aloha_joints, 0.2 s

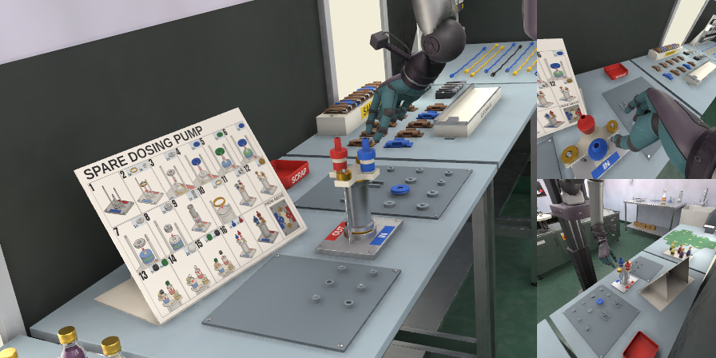R joints 6 67 -1 125 13 -56 47, 465 -61 1008, 38 27 -88, 58 -82 0, 31, tips 15 14 125, 15 76 126, 6 44 74, -10 40 66, -22 39 60. Torso joints 976. Base. Camera -12 1119 1369, 50 -80 -32, -86 -49 -13
[0.100, 1.173, -0.025, 2.178, 0.227, -0.983, 0.819, 0.32, 0.015, 0.014, 0.125, 0.015, 0.076, 0.126, 0.006, 0.044, 0.074, -0.010, 0.040, 0.066, -0.022, 0.039, 0.060, 0.976, 0.000, 0.000, 0.000]

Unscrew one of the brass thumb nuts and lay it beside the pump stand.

[0.079, 1.231, -0.013, 2.125, 0.266, -0.996, 0.814, 0.24, 0.015, 0.019, 0.124, 0.015, 0.072, 0.125, 0.006, 0.044, 0.074, -0.010, 0.040, 0.067, -0.021, 0.040, 0.060, 0.976, 0.000, 0.000, 0.000]
